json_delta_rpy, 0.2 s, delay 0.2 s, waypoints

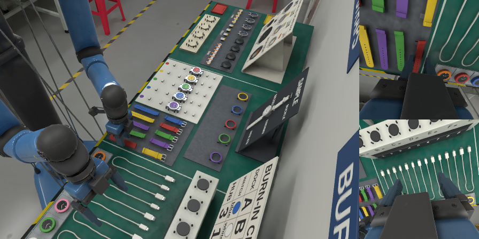R 527 -227 191, 38 0 -92, -2 -100 0, 94. L 356 31 30, 0 0 -100, 10 -99 0, 30. Camera 796 -383 858, -29 56 -78, 88 48 2

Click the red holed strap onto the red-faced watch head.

{"right": {"position": {"x": 0.1, "y": 0.3, "z": 0.1}}, "left": {"position": {"x": -7.8, "y": -6.6, "z": -14.0}, "rotation": {"roll": -0.1, "pitch": 0.0, "yaw": 0.0}}}
